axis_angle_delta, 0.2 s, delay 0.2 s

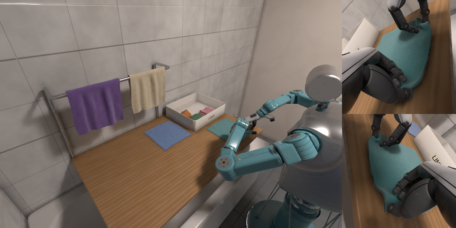R 458 -82 18, 2 2 -100, 71 70 3, 19, tips 15 28 124, 21 64 125, 4 61 126. L 462 86 18, 2 -2 -100, -71 71 -3, 13, tips 15 -31 124, 21 -58 126, 4 -59 126. Base. Camera 24 974 762, 67 -53 -51, -63 -78 -1

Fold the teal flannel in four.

right position: 0.4 0.3 0.0; gripper: 0.3; thumb: 0.0 0.8 0.0; index: 0.0 -0.9 0.1; middle: 0.0 -1.0 0.0
left position: 0.3 -0.3 -0.1; gripper: 0.0; thumb: 0.0 -0.8 0.0; index: 0.0 1.1 -0.1; middle: 0.0 0.9 0.0
